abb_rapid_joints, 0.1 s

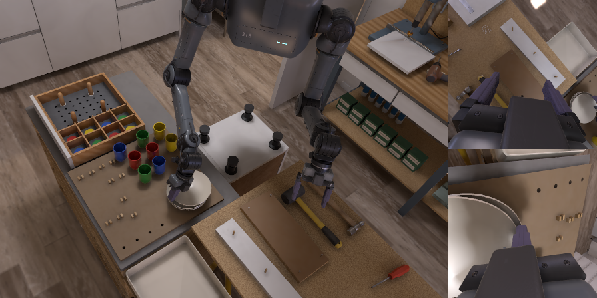R joints 16 16 -41 67 5 -64 -16, 520 -224 69, 33 -27 -90, 70 -58 43, 0. L joints 10 -3 8 110 -3 -90 -6, 559 280 355, 50 0 -87, 0 -100 1, 94. Torso joints 629. Camera 1307 22 1443, -63 -5 -78, -22 97 11
T_ROB_R: MoveAbsJ [16.0,16.0,-41.1,67.4,5.3,-64.0,-15.7], vmax, fine, tool0;
T_ROB_R: g_MoveTo 0.0;
T_ROB_L: MoveAbsJ [10.1,-3.1,7.8,110.3,-2.5,-90.2,-5.8], vmax, fine, tool0;
T_ROB_L: g_MoveTo 94.0;
Set_torso [628.9];

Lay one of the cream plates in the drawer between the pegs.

T_ROB_R: MoveAbsJ [15.5,16.1,-41.7,68.4,5.9,-64.6,-15.5], vmax, fine, tool0;
